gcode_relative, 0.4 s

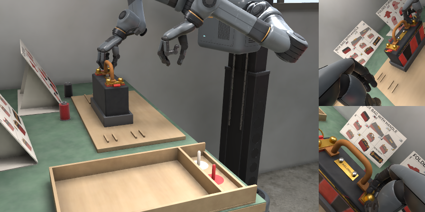R 621 -138 193, -1 0 -100, 100 -9 -1, 10, tips 17 34 123, 25 63 124, 6 59 124, -13 40 65. L 600 267 288, -1 1 -100, -82 57 1, 22, tips 17 -27 124, 25 -66 125, 6 -66 125, -13 -41 66. Base. Camera 1334 1163 519, -57 -76 -32, -80 60 1

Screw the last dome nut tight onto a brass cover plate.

T1 G91 G1 X0.9 Y0.6 Z-0.7 A-0.3 B0.1 C-34.0 S0.0
T1 M100 (thumb) 0.1 3.1 -1.2
T1 M100 (index) -0.2 -2.3 -0.6
T1 M100 (middle) 0.0 -3.0 -0.4
T1 M100 (ring) -0.1 0.0 -2.5
T2 G91 G1 X0.0 Y0.0 Z0.0 A0.0 B0.0 C0.0 S22.6
